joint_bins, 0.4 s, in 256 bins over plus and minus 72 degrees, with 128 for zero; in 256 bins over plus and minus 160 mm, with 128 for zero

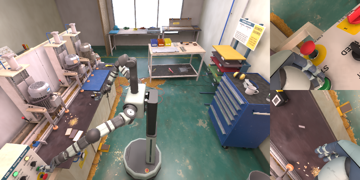R joints 127 37 15 118 -1 35 134, 578 -236 1042, 98 18 0, 0 1 -100, 81, tips 13 -11 103, 17 89 104, 3 89 105, -11 90 102. L joints 115 52 12 66 -3 7 138, 650 590 1049, 95 30 7, -7 -4 100, 0, tips 13 -37 102, 18 -45 106, 4 -37 102, -10 -42 102. Torso joints 821. Base. Camera -114 896 2047, 14 -78 -61, -99 -14 -4

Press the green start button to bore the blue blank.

127 128 128 127 128 127 128 255 128 128 128 128 128 128 128 128 128 128 128 128 126 127 129 125 128 127 129 0 129 128 128 128 128 128 128 128 128 128 128 128 128 128 128 128
